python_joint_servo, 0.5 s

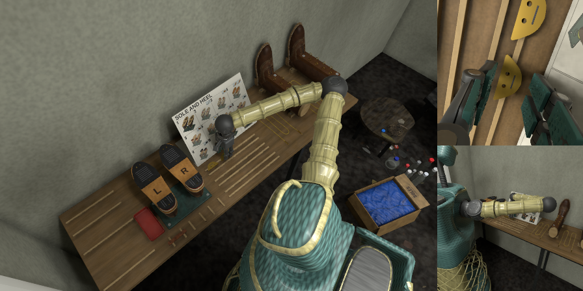R joints 130 77 43 130 -89 -78 -23, 530 -388 47, 1 1 -100, 95 -31 0, 42. Torso joints 614. Base. Camera 125 256 1299, 30 -44 -84, -85 -53 -3
arm.servo_j([2.261, 1.349, 0.759, 2.273, -1.550, -1.368, -0.393])
arm.gripper.move(0.042)
torso.move(0.614)
base.move(0.000, 0.000, 0.000)

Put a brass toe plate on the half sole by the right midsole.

arm.servo_j([2.238, 1.342, 0.738, 2.274, -1.586, -1.337, -0.382])
arm.gripper.move(0.034)
